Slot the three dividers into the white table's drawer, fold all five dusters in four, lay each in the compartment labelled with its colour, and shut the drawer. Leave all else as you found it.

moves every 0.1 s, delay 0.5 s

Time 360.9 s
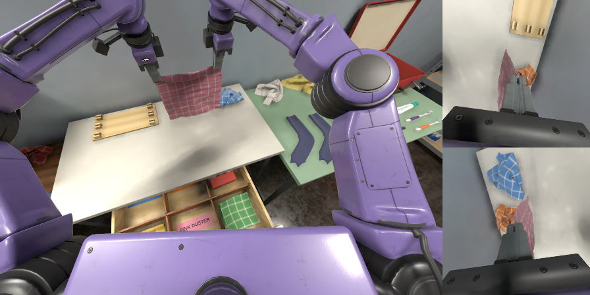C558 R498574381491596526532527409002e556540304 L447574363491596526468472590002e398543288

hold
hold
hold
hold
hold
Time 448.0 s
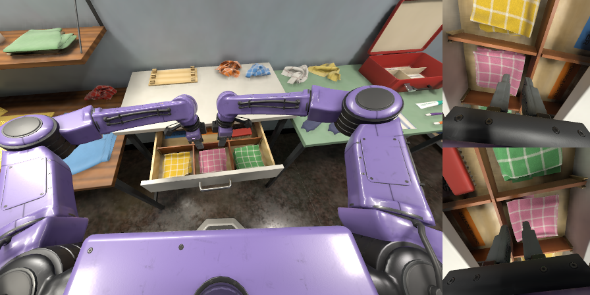C558 R501637342488599499512500401024e580559308 L478637339512599502488500599024e400568297

R528458503e528482487 L486465496
R531455502500501500500e529482485 L486463494
R528464504499507500500 L489470494500500501500
R525476507499514499503 L494480495500501502500
R522487510498519498500 L497488497
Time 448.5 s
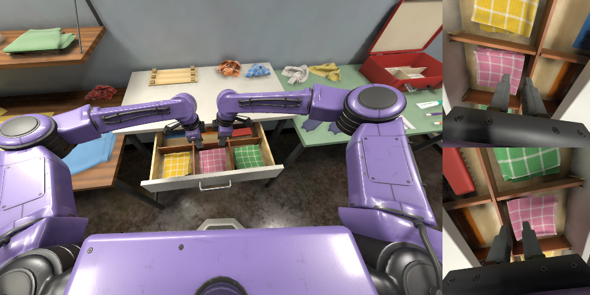C558 R502635342488599499512500401024e580558308 L478636339512599502488500599024e400567296

R521491512499522498500 L499492497499502502503
R521493512499523498500 L499493497
R521493511499523498500e508493494 L499493496500502502500
R521493511499523498500 L500493496500501502500
R521493511498523498500 L500493496500501502500
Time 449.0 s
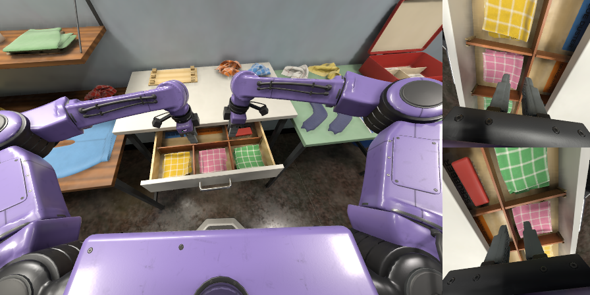C558 R513621344488599499501500400027e591550303 L473623337511599502488499599024e396560292

R521493512498523498500 L500493496500501502500
R520493512499523498500 L500493497500502502500
R520493511499523498500 L499493496500502502500
R520493511499523498503 L499494496499502502500
R521493511499523499500e505495495 L499494496499501502500
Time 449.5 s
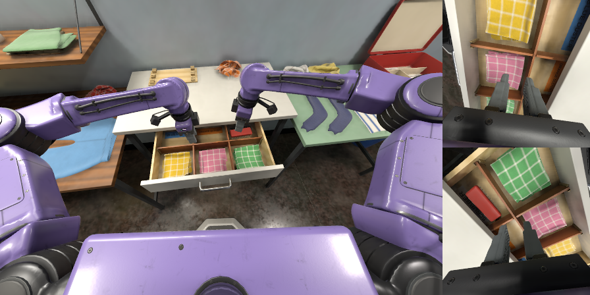C558 R520619348491600501474499403027e593548301 L473621336509600502490499599027e396559292

R521493511499523498500e504496496 L500494497500501502503
R521493511499523498500 L500493497500501502500
R520493511499523498500 L500493496500501502500
R521493511499523498500 L499493496500501502500
R520493511499523498500 L499493496500502502500
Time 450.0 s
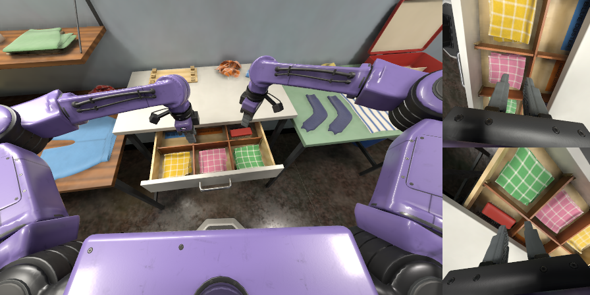C558 R529616353494600502443498418030e595544298 L473618334506600501492500600027e397556292

R521493511499523498500 L500493497
R521493511499523498500 L500493497499502502500
R521493511499523499500 L500494497
R520493511499523499503 L499494496500501502503
R520493511499523499500e499497499 L499493496500501502500e501498500
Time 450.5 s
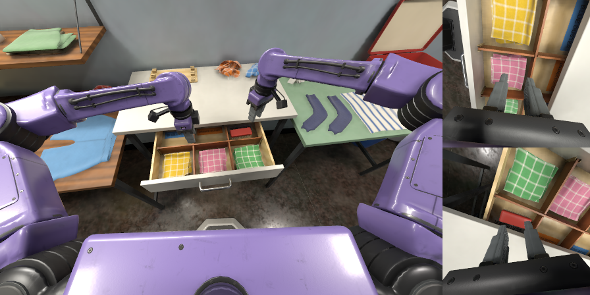C558 R536613357496600502422498437030e596542297 L473616333504600501493499600030e397555292

R519494510499521498500e499498500 L499493496500501502500
R514496507499516498500
R508497504499509499500
R503499502
hold
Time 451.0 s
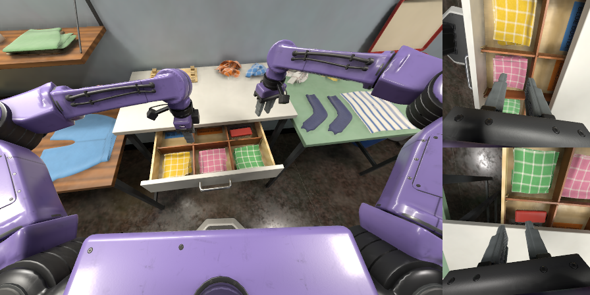C558 R545610361499600501406499467033e595539295 L472613331501600501496500600033e398552292

hold
hold
hold
hold
B503500500
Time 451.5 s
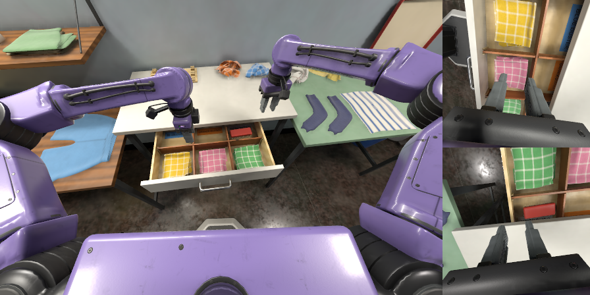C558 R549609363500600500402500480033e595539295 L472612331500600500496500600033e398552292

B511500502
B523500504
B536500506
L500502504 B547500507
B557500509
B563500510
B568501512
B570501513
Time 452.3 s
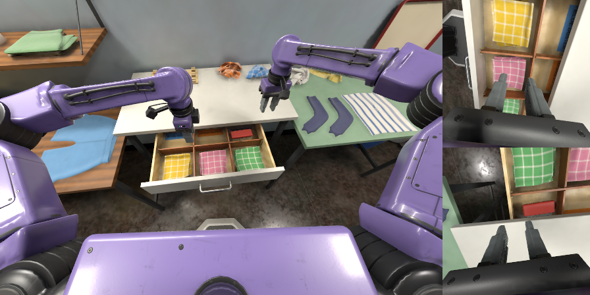C558 R549609364500600500402500480033e595539299 L472612331500600501496499600033e397552295

B570501512
B567500510
B561501510
B553500510
B543500508
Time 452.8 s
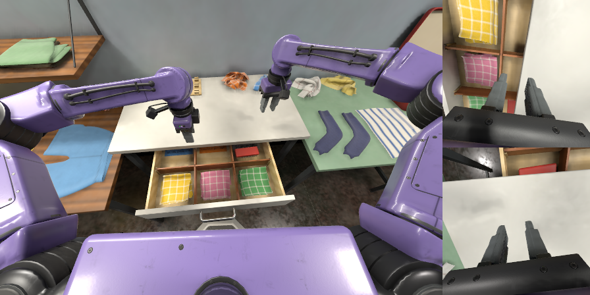C558 R549609363500600500402500480033e594539299 L472612331500600500496500600033e397552295

B531500505
B519500504
hold
hold
hold
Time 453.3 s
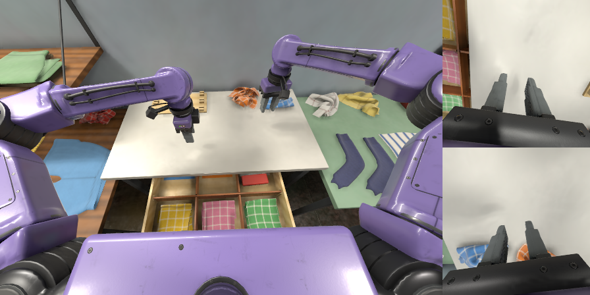C559 R549610363500600499402500480033e595539296 L472612330500600500496500600033e398552293

hold
hold
R499505507500494500500
R498507512500488500497
R496510516500482500500
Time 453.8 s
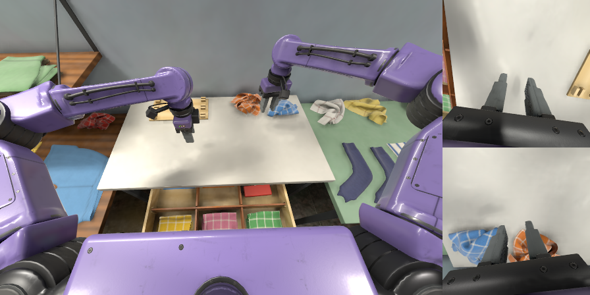C558 R549610363500600500402500480033e595539295 L472612331500600500496500600033e398552292

R496511519500480500500
R496513520500479500500
R496513520500479500500
R496512519501479500500
R496512519501479500500
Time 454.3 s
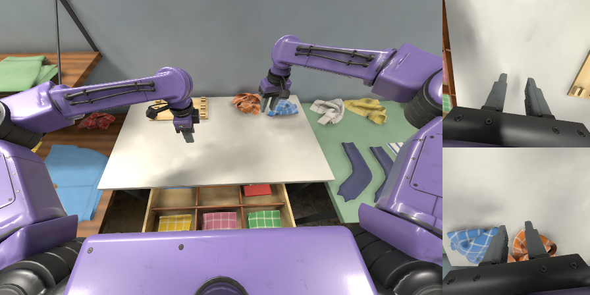C558 R548611365500600500404500473030e593541297 L472612331500600500496500600033e398552292

R496512519501480500500
R496513520500480500500e486522512
R496513520500480500500
R496512519500480500500
R497509513501485500500
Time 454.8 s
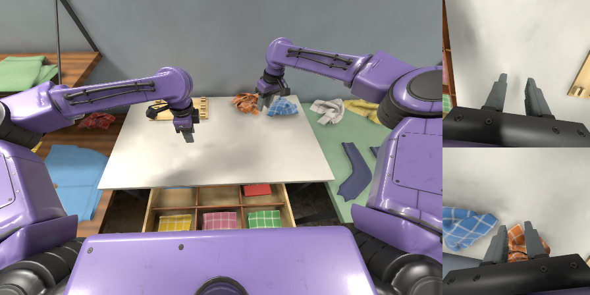C558 R547615372500600499413500450030e589545301 L472612331500600500496500600033e398552292

hold
hold
hold
hold
hold
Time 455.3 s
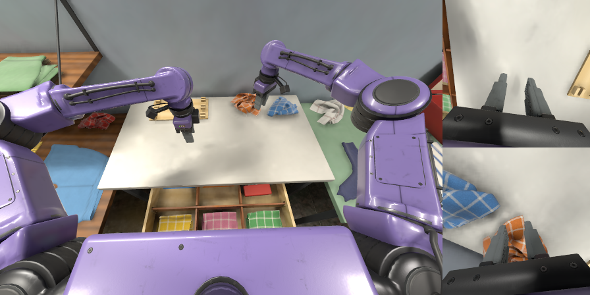C558 R545620380500600499430500428030e583553306 L472612331500600500496500600033e398552292

R499508502
R498516503
R496523503
R496525504
R497520503
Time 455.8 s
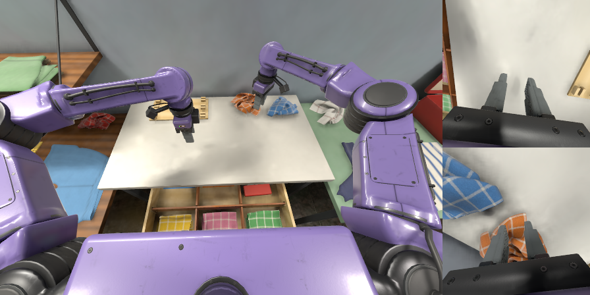C558 R545621382500600500436500423030e582555307 L472612331500600500496500600033e398552292

R499515501
R500510500
R500508500
R500508500
R500507500500500500497
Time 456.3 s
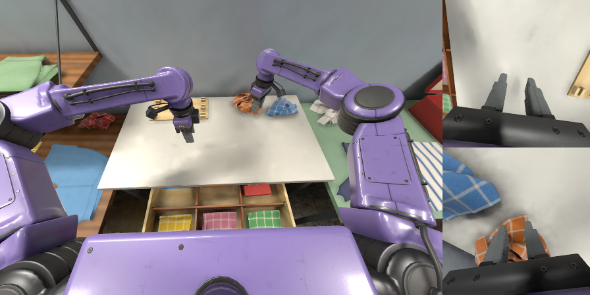C558 R544628383500600500436500423030e580557308 L472612331500600500496500600033e398552292

R500505500500500500496
hold
hold
R500503500499500500497
R500503500499500500508
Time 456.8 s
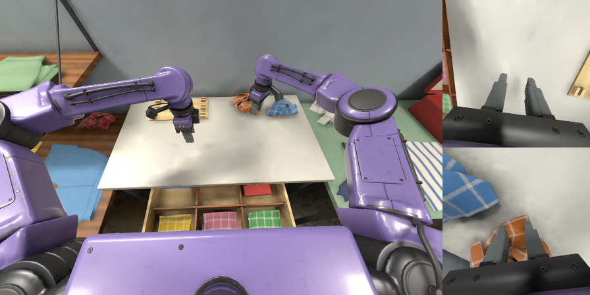C558 R544632383500600500436500423030e579560309 L472612331500600500496500600033e398552292

R500503500499500500497
hold
hold
R500503500500500500500
R500503500500500500496
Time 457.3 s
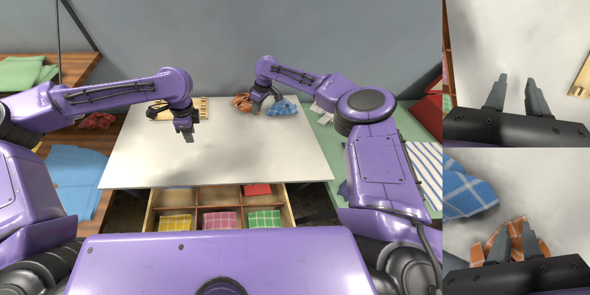C558 R544632383500600500436500423024e579560309 L472612331500600500496500600033e398552292

hold
hold
hold
R500503500499500500496
hold
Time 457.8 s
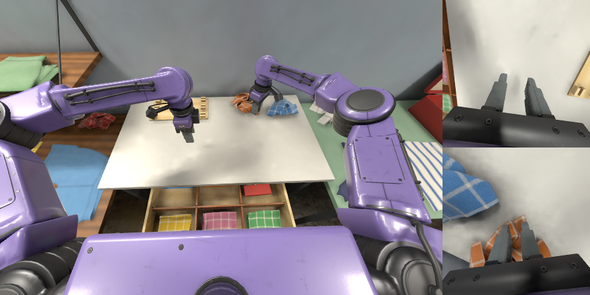C558 R544632383500600500436500423016e579560309 L472612331500600500496500600033e398552292

R500503500500500500497
R500503500500500500500
R500503500500500500497
hold
hold
hold
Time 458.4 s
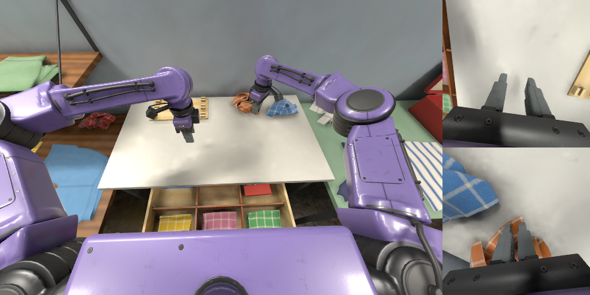C558 R544632383500600500436500423009e579560309 L472612331500600500496500600033e398552292

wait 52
R498491495499498500500
R495479491499495500500
R493467487500493500500e511481494
R492461485500493500500e512480492
R493460484500493500500
R492460484500492500500
R493461485500492500500
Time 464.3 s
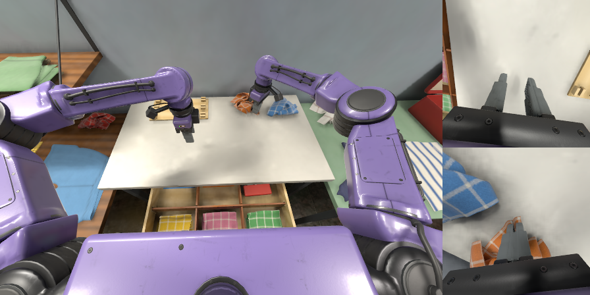C558 R544631383500600500437500423003e579560309 L472612331500600500496500600033e398552292

R492461485499492500500
R492461485499492500500
R492460484499492500500
R492459482500491500500e505481491
R492458480500490500500e506482490
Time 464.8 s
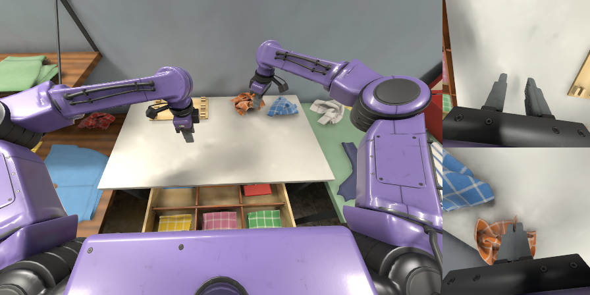C558 R541617377500600500444500417003e583552306 L472612331500600500496500600033e398552292

R491457478500489500500e506482490
R491456478499488500500e504482489
R490455478499488500500
R491456477499487500500
R491456477500488500500
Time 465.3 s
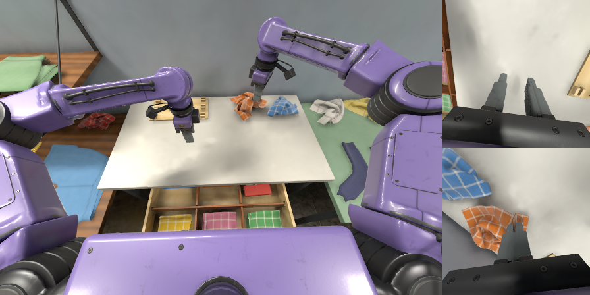C558 R537600370500600500455500411003e586542301 L472612331500600500496500600033e398552292

R491456477500488500500
R491456477500488500500
R490456477499488500500e496483490
R490456477499487500500e495484490
R490455477499488500500e494484490
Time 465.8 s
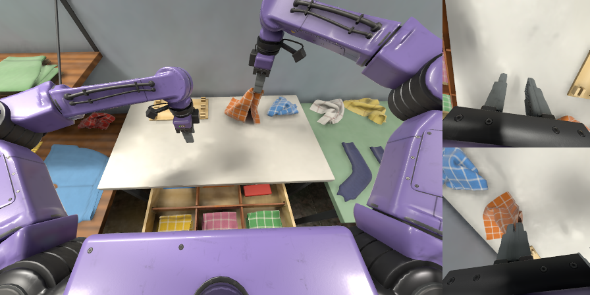C558 R534583361500600500470500404003e587535297 L472612331500600500496500600033e398552292

R491456478500488499500
R491455477500488500500
R491456477500488500500
R491458478500488500500
R494469484
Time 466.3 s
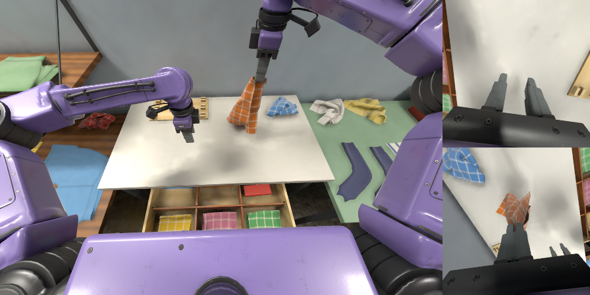C558 R530566353500600500486500401003e586528292 L472612331500600500496500600033e398552292

hold
hold
R500499500499499500500
hold
hold
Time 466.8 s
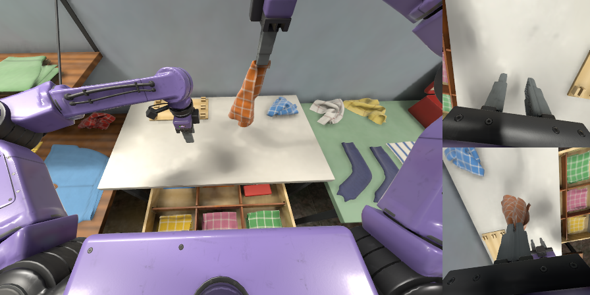C558 R527549344500600500502500400003e582521287 L472612331500600500496500600033e398552292

hold
hold
hold
hold
hold
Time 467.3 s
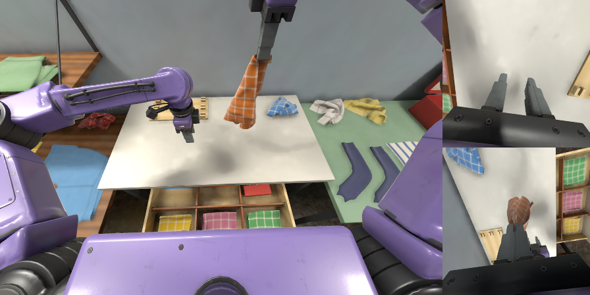C558 R526548343500600500504500400003e581520287 L472612331500600500496500600033e398552292

hold
hold
hold
hold
hold
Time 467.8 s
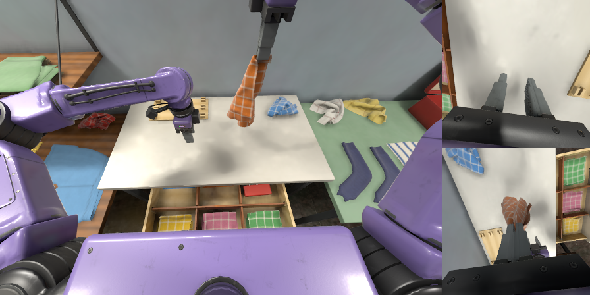C558 R526548344500600500504500400003e581520287 L472612331500600500496500600033e398552292

hold
hold
hold
hold
hold
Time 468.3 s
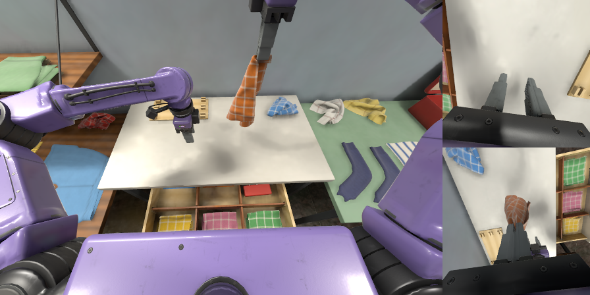C558 R526548344500600500504500400003e581520287 L472612331500600500496500600033e398552292

hold
hold
hold
hold
hold
